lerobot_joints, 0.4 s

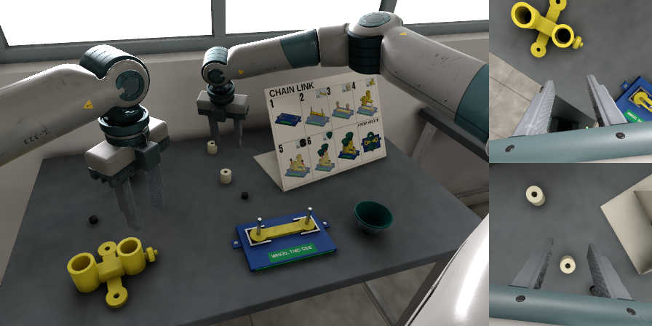R joints 95 20 -110 70 -94 78 -80, 770 -187 113, 15 -20 -97, -76 -65 2, 54. L joints 90 36 -82 114 -88 97 -76, 543 144 207, 0 0 -100, 43 -90 0, 51. Torso joints 730. Camera 116 246 638, 63 -48 -61, -59 -81 3
{"right_j1.pos": 94.9, "right_j2.pos": 19.8, "right_j3.pos": -109.6, "right_j4.pos": 69.8, "right_j5.pos": -93.8, "right_j6.pos": 78.1, "right_j7.pos": -79.8, "right_grip.pos": 42, "left_j1.pos": 89.7, "left_j2.pos": 35.8, "left_j3.pos": -82.4, "left_j4.pos": 113.9, "left_j5.pos": -87.5, "left_j6.pos": 96.8, "left_j7.pos": -76.1, "left_grip.pos": 40, "t1.pos": 729.8}

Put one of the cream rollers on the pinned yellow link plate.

{"right_j1.pos": 91.4, "right_j2.pos": 13.0, "right_j3.pos": -111.0, "right_j4.pos": 53.1, "right_j5.pos": -101.2, "right_j6.pos": 67.9, "right_j7.pos": -103.2, "right_grip.pos": 42, "left_j1.pos": 89.7, "left_j2.pos": 35.8, "left_j3.pos": -82.4, "left_j4.pos": 114.0, "left_j5.pos": -87.5, "left_j6.pos": 96.8, "left_j7.pos": -76.1, "left_grip.pos": 40, "t1.pos": 729.8}
